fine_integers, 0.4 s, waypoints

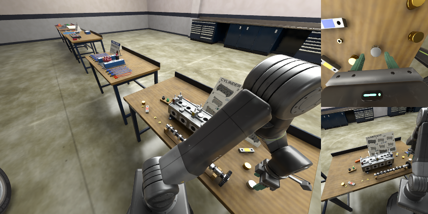R 90 -476 64, 0 0 -100, -80 60 0, 60. Base. Camera -86 -4 703, 75 -1 -66, -2 -100 0
9030,-47644,6373,14000,-28107,-10,5950,0,0,0

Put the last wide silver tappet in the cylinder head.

8840,-47341,3085,13984,-28105,0,5950,-5,-2,0
